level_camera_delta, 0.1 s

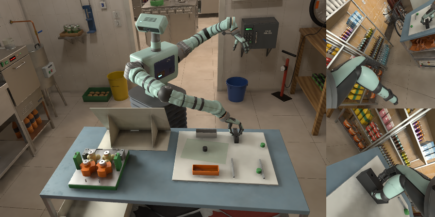R 339 963 1218, 10 97 -22, 99 -12 -11, 23, tips 13 21 104, 20 57 105, 6 56 105. L 479 674 1771, 0 100 0, -69 0 72, 81, tips 13 10 103, 18 -89 104, 3 -89 105. Base. Camera 1003, -5 53 85, 100 9 0

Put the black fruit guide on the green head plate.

R500500500500500500496t500501500i500496500m500501500 L500500500500500500500t500500500 B500500500
